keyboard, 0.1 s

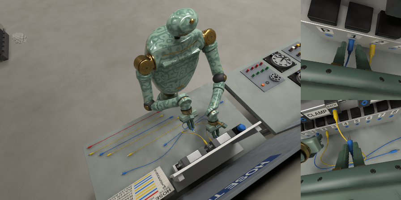R 216 914 308, 29 78 -55, -88 0 -47, 11. L 423 1069 290, 28 79 -54, -89 0 -46, 23. Base. Camera 1132, -6 86 50, 100 6 0

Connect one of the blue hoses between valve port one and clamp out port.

R> x11 L> z3
